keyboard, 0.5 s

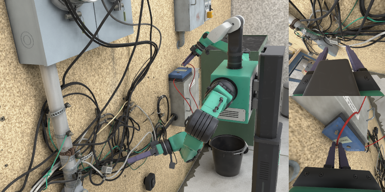R 226 542 1954, -68 73 7, 18 26 -95, 9. L -111 693 1065, -96 24 -17, -1 57 82, 60. Camera 1550, -3 36 93, 100 8 0

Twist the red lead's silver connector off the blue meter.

R> a2 f17 s2 k13 e12 j1 x3
